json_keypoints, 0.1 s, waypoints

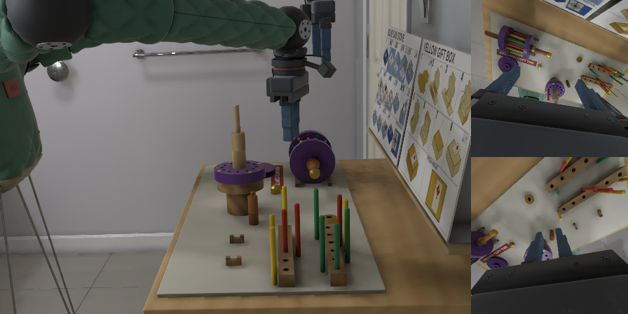R 794 -327 218, 0 1 -100, -42 -91 0, 25. L 895 -109 352, 0 0 -100, 0 -100 0, 110. Camera 646 -1591 509, 2 97 -26, 100 -4 -5
{"right": {"points": [794.7, -327.4, 338.0, 803.9, -306.2, 218.1, 784.8, -347.2, 217.9]}, "left": {"points": [895.3, -108.9, 471.7, 895.1, -173.6, 351.5, 895.1, -43.6, 351.9]}}

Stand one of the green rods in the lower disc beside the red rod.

{"right": {"points": [816.8, -361.8, 305.3, 825.5, -340.6, 185.4, 808.1, -382.4, 185.3]}, "left": {"points": [894.8, -108.7, 472.1, 894.7, -173.5, 352.0, 894.6, -43.5, 352.2]}}
